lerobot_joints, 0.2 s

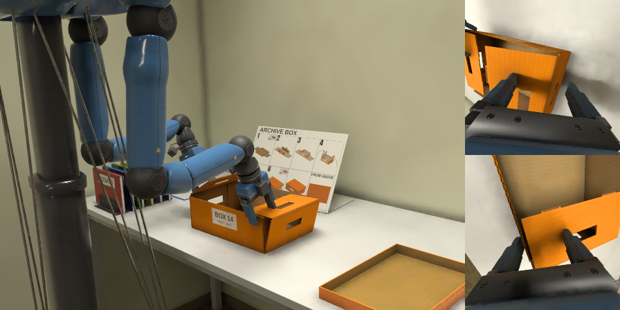R joints -10 -14 113 0 -79 91, 418 -156 115, 34 5 -94, 93 15 35, 75. L joints 6 -8 111 29 -100 9, 397 144 145, 7 -47 -88, -14 87 -47, 93. Torso joints 787. Base. Camera -443 -1287 617, 55 81 -22, 82 -57 -5
{"right_j1.pos": -10.1, "right_j2.pos": -14.2, "right_j3.pos": 113.3, "right_j4.pos": -0.4, "right_j5.pos": -78.8, "right_j6.pos": 90.9, "right_grip.pos": 80, "left_j1.pos": 5.9, "left_j2.pos": -8.2, "left_j3.pos": 111.1, "left_j4.pos": 28.5, "left_j5.pos": -100.1, "left_j6.pos": 9.1, "left_grip.pos": 99, "t1.pos": 787.0, "forward.pos": 0.0, "left.pos": 0.0, "turn_left.pos": 0.0}

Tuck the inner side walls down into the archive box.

{"right_j1.pos": -9.8, "right_j2.pos": -13.7, "right_j3.pos": 112.2, "right_j4.pos": -0.1, "right_j5.pos": -79.3, "right_j6.pos": 90.8, "right_grip.pos": 79, "left_j1.pos": -2.2, "left_j2.pos": -7.3, "left_j3.pos": 108.3, "left_j4.pos": 23.1, "left_j5.pos": -95.6, "left_j6.pos": 14.7, "left_grip.pos": 100, "t1.pos": 786.6, "forward.pos": 0.1, "left.pos": 0.0, "turn_left.pos": 0.0}
